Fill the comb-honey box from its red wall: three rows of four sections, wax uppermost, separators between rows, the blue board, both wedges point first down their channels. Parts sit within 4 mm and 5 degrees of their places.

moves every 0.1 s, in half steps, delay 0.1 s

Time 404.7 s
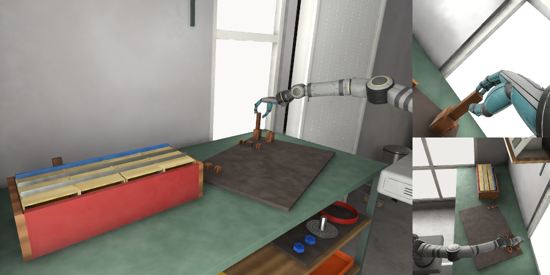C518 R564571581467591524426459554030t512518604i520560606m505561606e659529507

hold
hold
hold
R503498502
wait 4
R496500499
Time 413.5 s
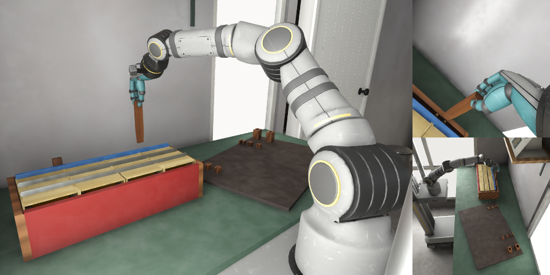C518 R442537457488598516439480577010t513526604i520548606m506549605e530499386

B500508500
hold
hold
hold
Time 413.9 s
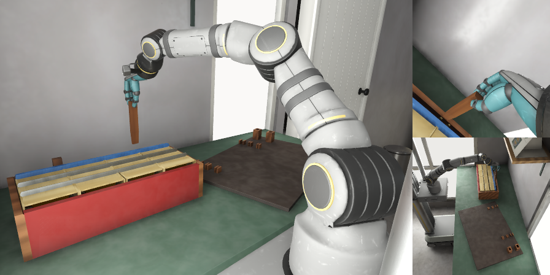C518 R440537455488598516439480577010t513526604i520548606m506549605e527499383

hold
R502500501
R509508511500502500500
R515518520500506500500
R518528524
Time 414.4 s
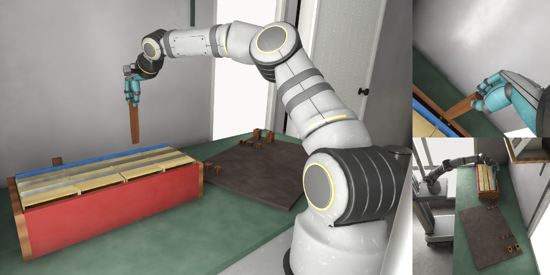C518 R440537455488598516439480577010t513526604i520548606m506549605e527499383

R514532519
R509532511
R504530505
R503522502
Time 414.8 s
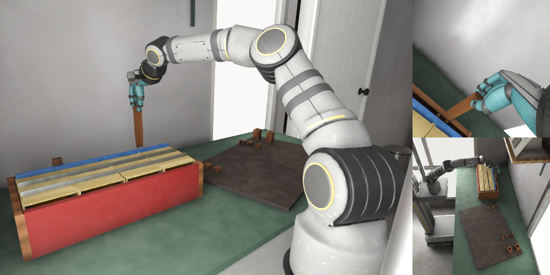C518 R442541458489598516441480578010t513526604i520548606m506549605e528500384

R502514501
hold
hold
hold
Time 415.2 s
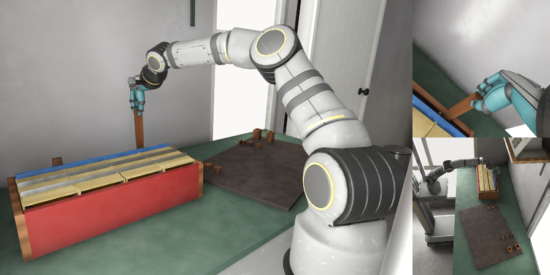C518 R443544459489598516441480578010t513526604i520548606m506549605e528500384

R500500500
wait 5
R500500500
hold
hold
hold
R500500500499502502500
R501504498
R501508498
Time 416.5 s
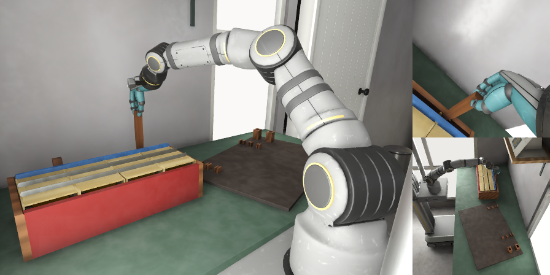C518 R442545458489598516441480579010t513526604i520548606m506549605e528500384

R500512500
R502514501
R502516501
R502516501
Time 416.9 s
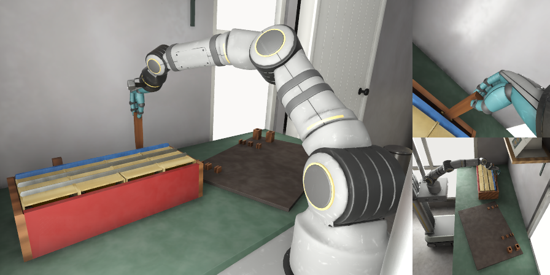C518 R442546458488598516442480579010t513526604i520548606m506549605e528500384

R502516501
R500516500
R500516500
R500516500
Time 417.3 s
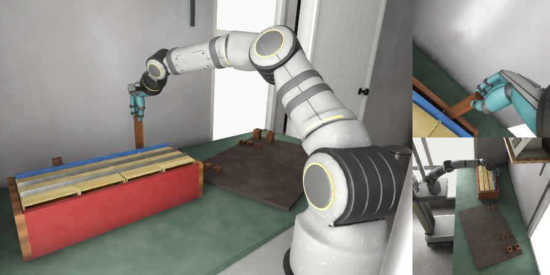C518 R442549458488598516442480579010t513526604i520548606m506549605e528500385

R503516499
R503516499
R503516499
R503514499
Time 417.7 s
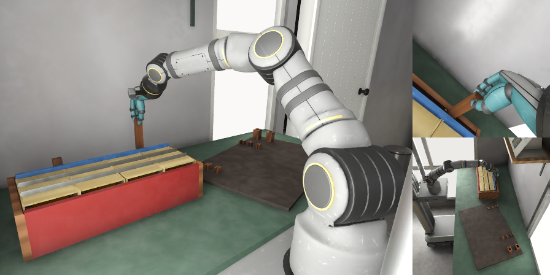C518 R442551458488598516442480579010t513526604i520548606m506549605e528501385

R501512498
hold
hold
hold
